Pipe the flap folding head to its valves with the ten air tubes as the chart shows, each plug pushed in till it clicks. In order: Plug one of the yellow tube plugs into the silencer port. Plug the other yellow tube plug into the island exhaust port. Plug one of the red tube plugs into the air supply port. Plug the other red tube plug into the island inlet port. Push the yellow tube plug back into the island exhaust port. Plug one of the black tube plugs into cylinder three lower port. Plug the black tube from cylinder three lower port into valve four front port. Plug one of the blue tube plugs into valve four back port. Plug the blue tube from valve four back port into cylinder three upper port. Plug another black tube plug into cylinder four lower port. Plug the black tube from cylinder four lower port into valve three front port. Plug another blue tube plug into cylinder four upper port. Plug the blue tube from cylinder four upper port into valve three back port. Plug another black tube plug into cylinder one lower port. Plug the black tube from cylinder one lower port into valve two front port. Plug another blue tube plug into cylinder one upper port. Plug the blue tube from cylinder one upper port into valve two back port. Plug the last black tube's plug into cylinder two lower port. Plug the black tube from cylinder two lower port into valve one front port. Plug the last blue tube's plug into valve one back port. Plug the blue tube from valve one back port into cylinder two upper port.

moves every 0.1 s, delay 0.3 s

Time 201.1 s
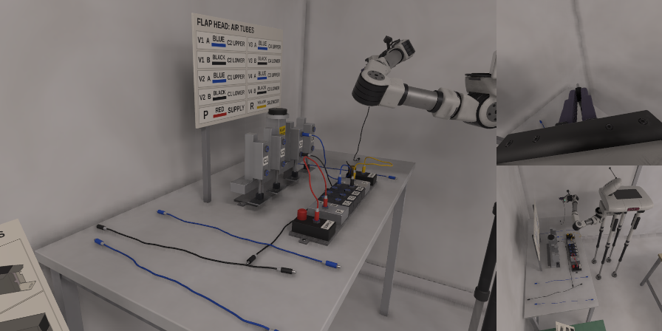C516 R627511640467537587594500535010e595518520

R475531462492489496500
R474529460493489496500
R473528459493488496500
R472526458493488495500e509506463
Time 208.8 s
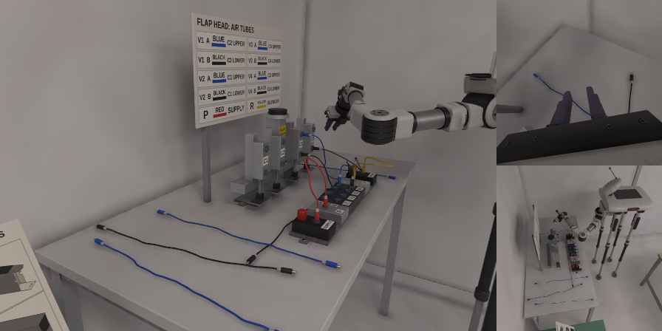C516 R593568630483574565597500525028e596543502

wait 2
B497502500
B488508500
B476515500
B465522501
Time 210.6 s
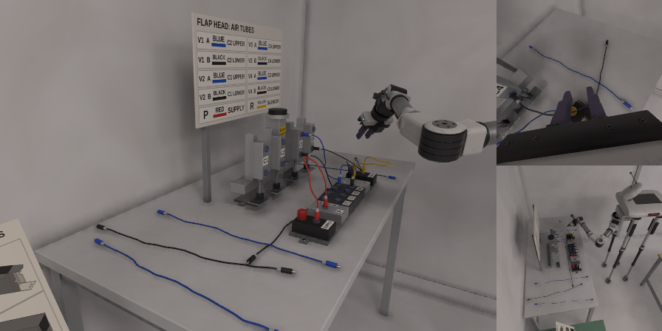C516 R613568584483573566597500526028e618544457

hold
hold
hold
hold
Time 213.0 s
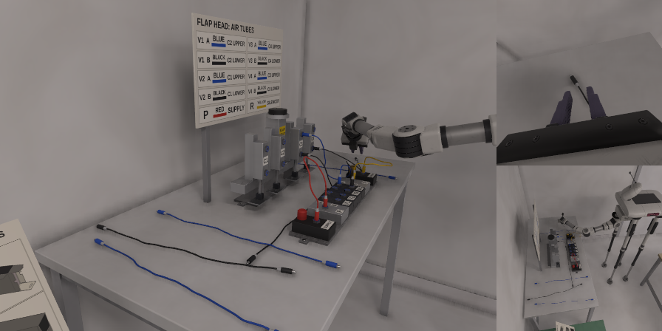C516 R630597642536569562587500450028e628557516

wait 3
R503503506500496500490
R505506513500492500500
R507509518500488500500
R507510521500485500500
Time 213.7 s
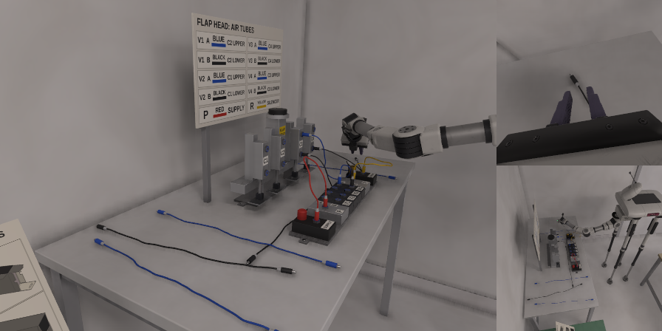C516 R630597642535570563587500451028e629558517

R508511522500483500500
R507512521500484500500
R504514514500486500500
R501515507500489500500
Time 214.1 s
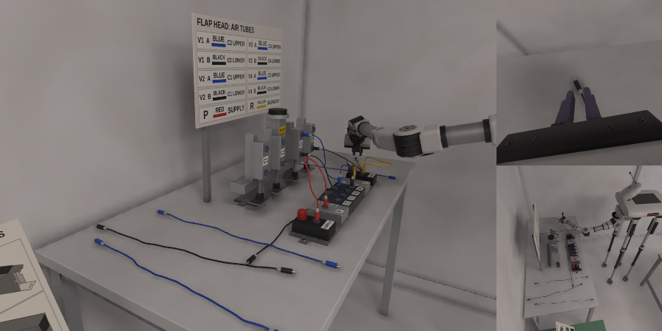C516 R633602650523570568595500469018e631557521

R499513502501494500500
R500510501
R500506500
hold
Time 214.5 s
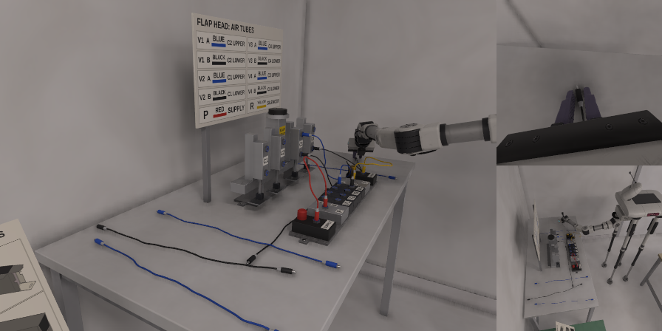C516 R634607655510570571599500486018e632557524

R500503500
R500503500499500500500
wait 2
R500502500
R500502500499500500482
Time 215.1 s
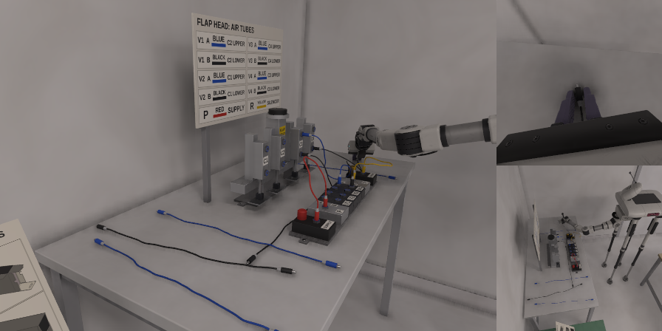C516 R634609656509569572599500488018e633558524

R500501500
hold
hold
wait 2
R501499500
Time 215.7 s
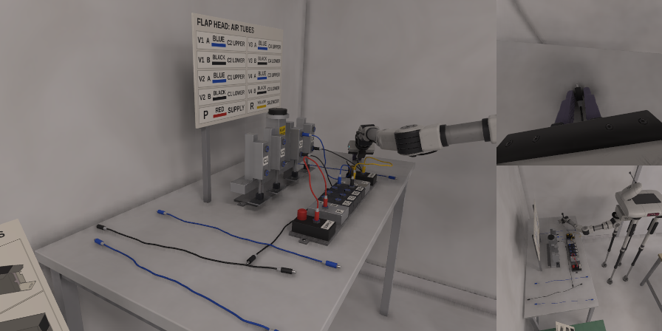C516 R634609656509570571599500488015e633558524

R501490500
R500477500
R499461500
R499454500
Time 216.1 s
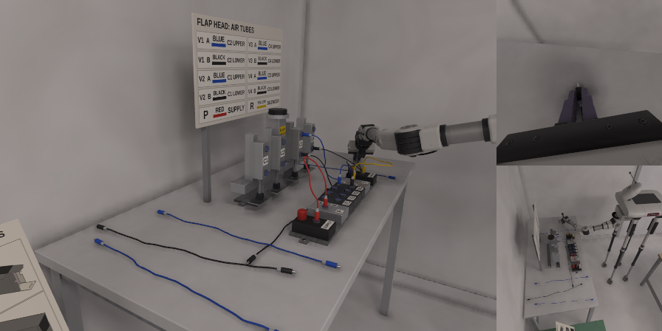C516 R634609656509570571599500488011e632557524

R500469500
R500489500
hold
hold
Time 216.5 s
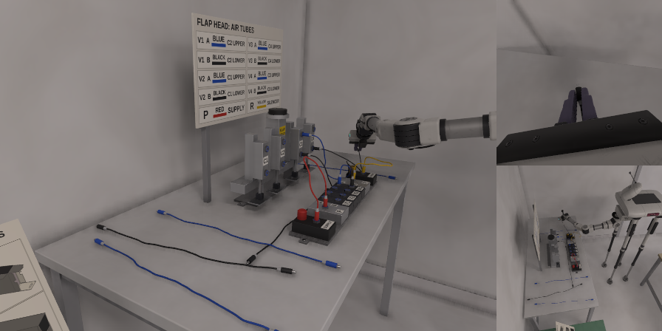C516 R634592656509570571599500488011e630549523

R498492492498504500500
R495484482494508501500
R493476473491512502500
R492471468489514502500
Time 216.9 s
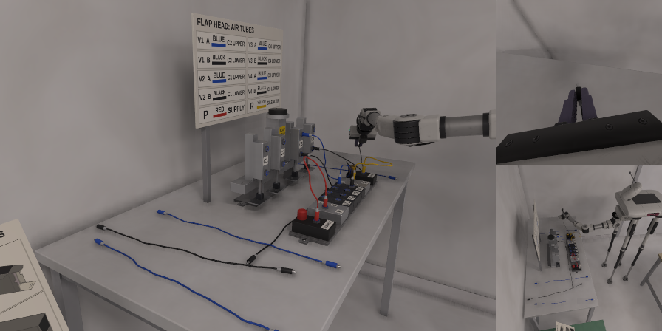C516 R634591655509570571599500487011e629548522

R491468466488515503500
R491468465488516504500
R490468465489516505500
R490469464489515505500
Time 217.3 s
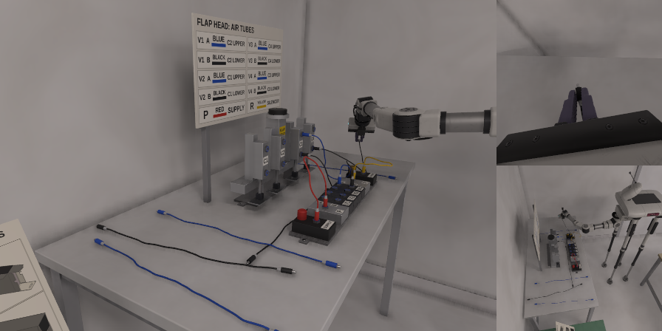C516 R631580643518579558595500470011e626539518

R489470464489515506500
R488472463489515506500
R488476462489515507500
R487479461490516507500
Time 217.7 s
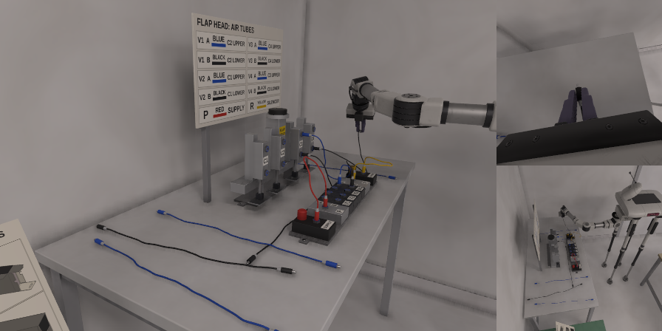C516 R627567628523589540586501449011e624529515

R486483459491516508500
R485487457491515509500
R484491456491515509500
R483494455492515509500
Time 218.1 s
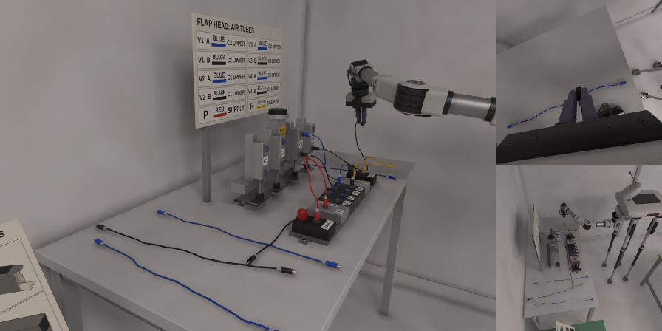C516 R621557612521595522572500430011e623520510

R482497454493515510500e493492470
R482499453493515511500e493494468
R483500453494515511500
R482500454494515511500
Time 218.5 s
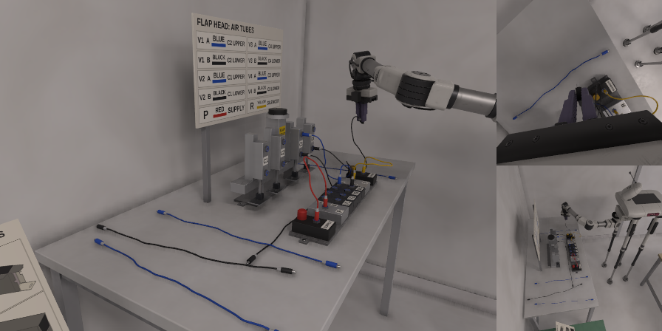C516 R614553593510599507554501416011e620515498

R482500454495515511500
R482499455496515511500
R482499455497515511500
R482499455497515511500
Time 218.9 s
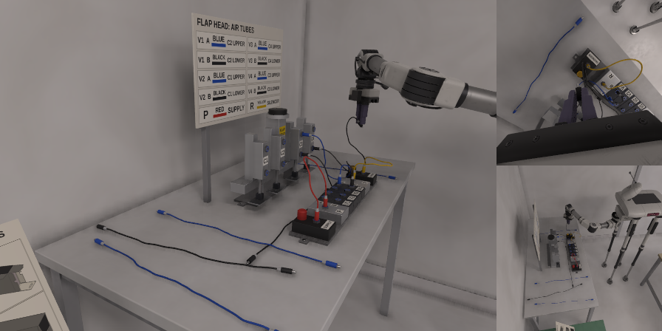C516 R607553572494600498534501406011e618512482

R482499456498515511500
R482499457499515512500
R482499457500514512500
R483499457500514512500e515506448
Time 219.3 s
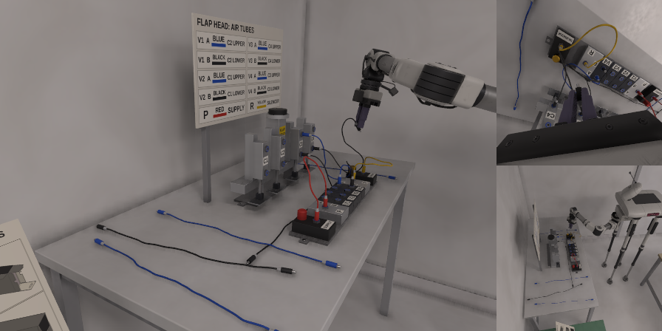C516 R600553555479598498514501401011e618510467

R483501459500515512500e517513448
R484504463501515512500e520516449
R487512471503514511500e521519454
R490521479503514511500e520524460
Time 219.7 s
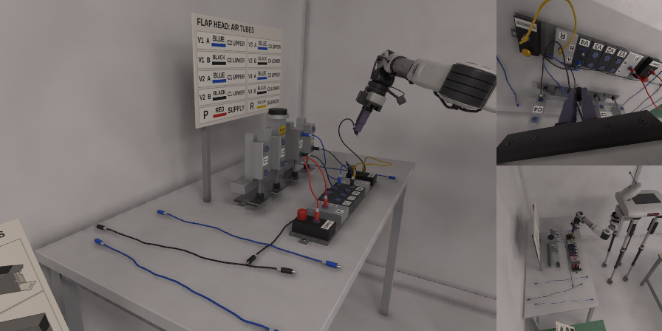C516 R592553537461592504492501400011e624511445

R494531489504515511500e518532467
R496539497504515511500
R498541501505515511500
R500540503505514510500
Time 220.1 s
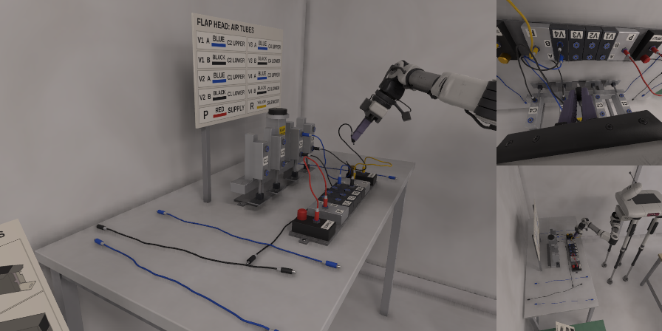C516 R586559523447583518467500405011e634523422

R501536502504508506500
R501532501502503502500
R501526500e503519500
R500520500
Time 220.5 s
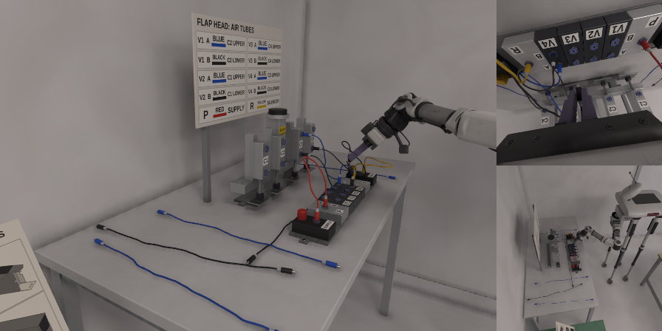C516 R585577523441573535448500414011e640538414

R500511500
hold
hold
hold
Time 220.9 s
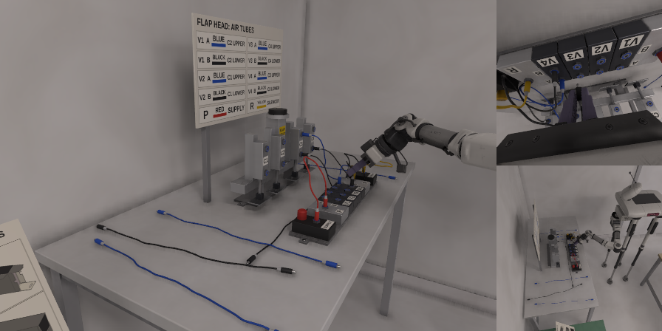C516 R585587523441572537447501415011e641544414

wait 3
R500504498500500501500
R500509497500500502500
R501512497501500502500
R501513497
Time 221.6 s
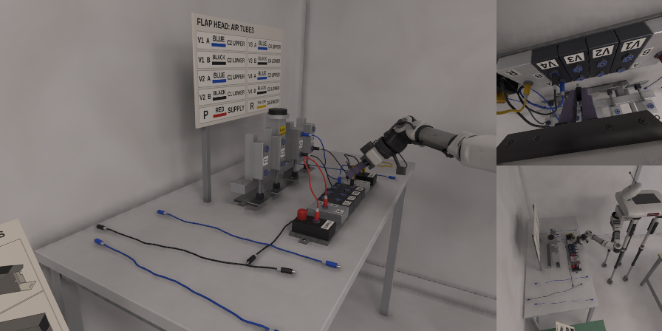C516 R585587523441572537447501415011e641544414

R500512498500500501500
R499510499
R500508500
R500506500
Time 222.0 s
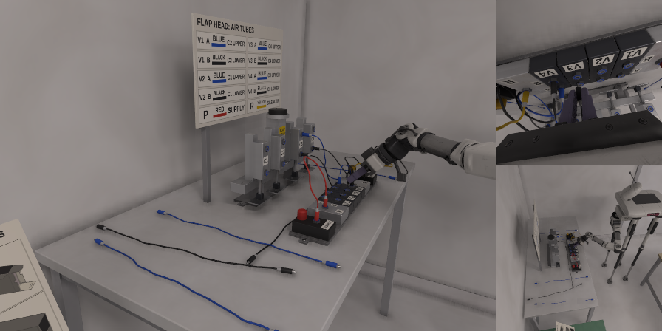C516 R585592522439570537447500415011e644548412

R500504500
hold
hold
R500505500
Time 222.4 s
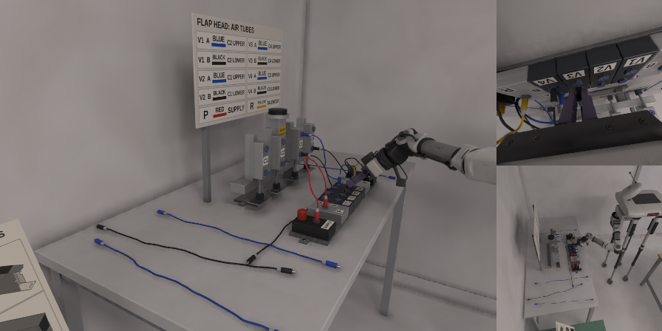C516 R585595522439570537447499415011e644550412

R500508500
R500510500
R500511500
R500510500
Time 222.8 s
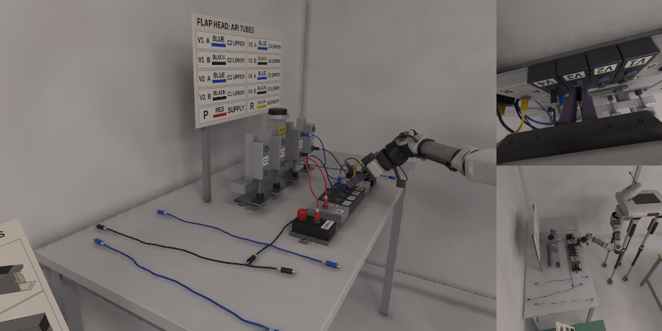C516 R585595522438569538447499415011e644550412

R500509500
hold
R500508500
R500505500
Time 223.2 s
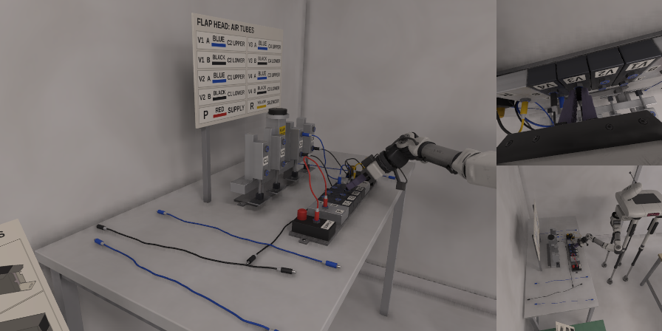C516 R585597522438568538447499415011e645552412

R500502500
R500500500
R500498500
hold
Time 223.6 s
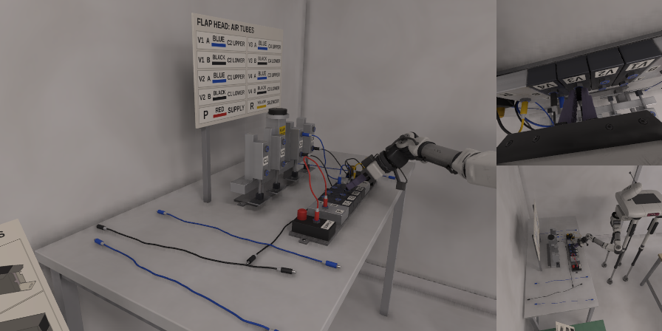C516 R585597522438569538447499415011e645551412

hold
R500499500500500500518
R500500500
hold
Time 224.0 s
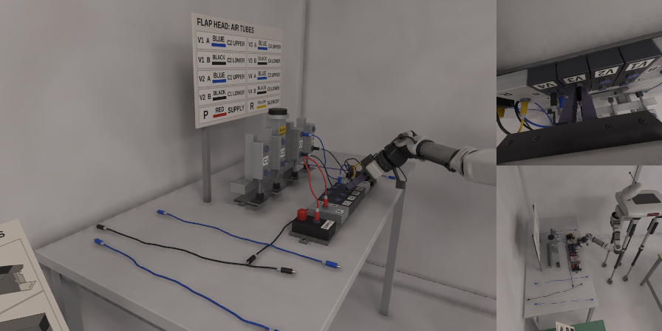C516 R585597522439570537447500415011e644550412

hold
hold
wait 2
R507497495e507503494
R514491491
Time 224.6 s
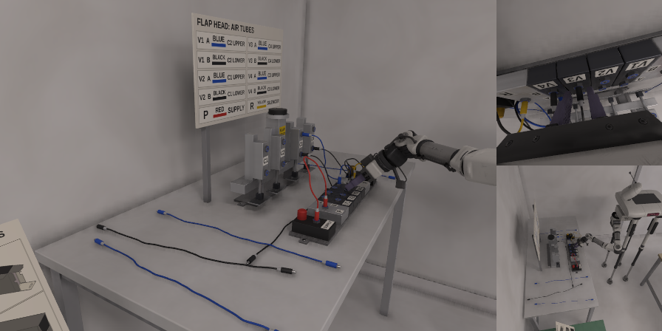C516 R585597522439570537447499415029e644550413

R518476489
R517462489
R512453492497500496500
R508450495494500491500e491451502
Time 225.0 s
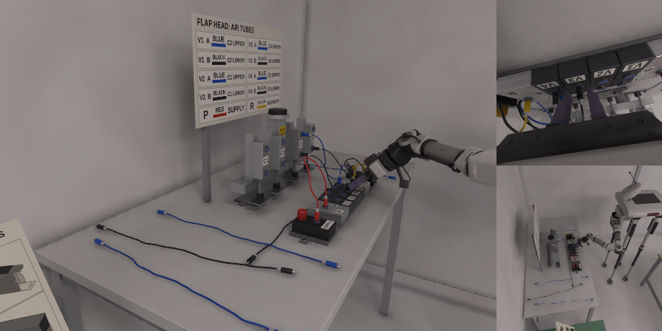C516 R589594519439570537447500415029e647548409

R505448498493500487500e488450510
R504448500492500486500
R508453508491501485500
R513461519490501484500
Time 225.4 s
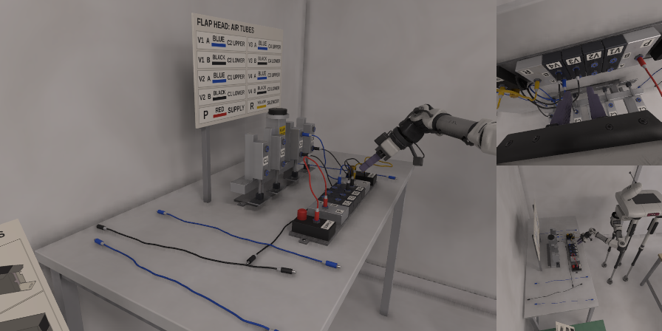C516 R594574516445577533448499415029e645529409

R520475532490501484500
R526489542491501484500
R528497546491500485500
R528500546491500486500
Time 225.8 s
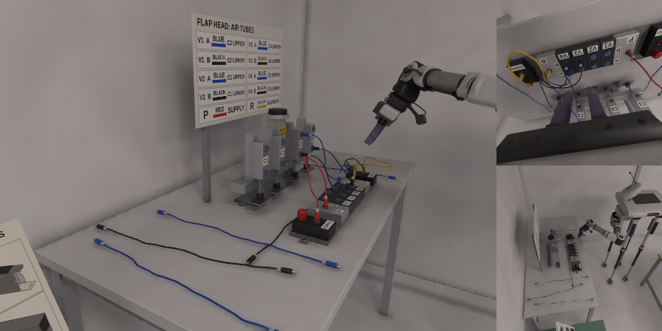C516 R599555521464591522447499415029e636510423

R529501547491500486500
R529502547491500486500
R529504546491501486500
R529508546492501486500
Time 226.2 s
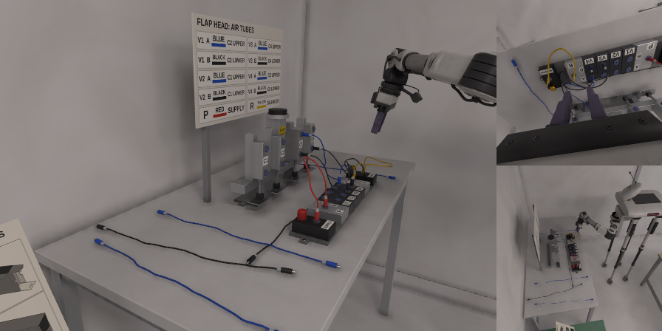C516 R611554541486599509446500416029e624504449

R528515544492500485500
R527521542491500485500
R525528538490500485500
R523534535491501486500
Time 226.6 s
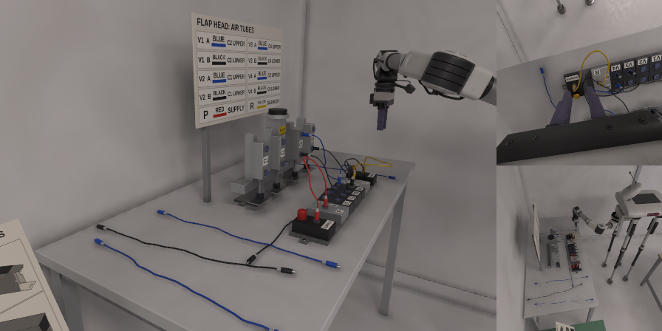C516 R624556561507600495446500416029e619506476

R521539531492501486500
R519541528492500486500
R518543526491500487500
R518543523491500487500
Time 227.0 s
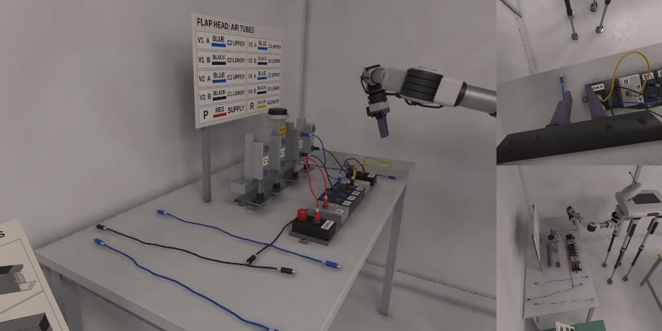C516 R634569577529594481445500416029e619518500

R515541516494500491500
R511538508498500496500
R507530501
R504523498
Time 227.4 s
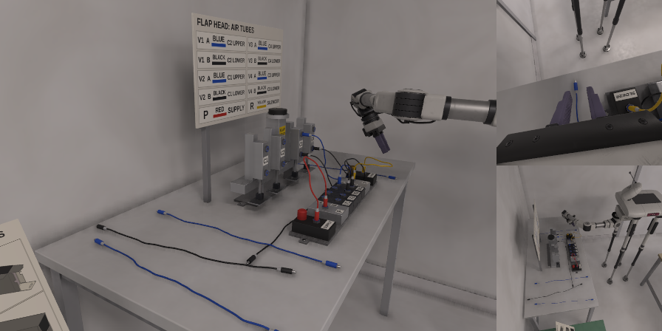C516 R642587588547583469445500416029e625533517

R502512499
hold
R500500500
hold
